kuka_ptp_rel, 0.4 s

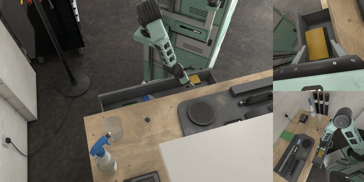R joints -21 42 28 132 60 21 29, 381 233 902, -42 42 -80, 71 71 0, 76. Torso joints 711. Camera 1243 406 2066, -46 -30 -84, -50 87 -4

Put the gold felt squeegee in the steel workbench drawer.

PTP_REL {A1 4.81, A2 14.86, A3 4.46, A4 -3.29, A5 3.41, A6 -10.55, A7 -11.24}
GRIP(65.8)
